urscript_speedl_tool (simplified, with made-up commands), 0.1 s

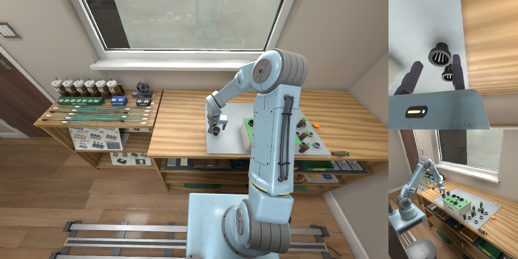R 102 618 514, 0 100 0, -100 0 1, 64. Base. Camera 698, 0 78 63, 100 0 0

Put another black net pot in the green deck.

speedl(in_tool([-0.031, -0.008, 0.022, 0.00, 0.09, 0.00]), a=5)
rq_move(30)
set_base([0.000, 0.000, 0.00])
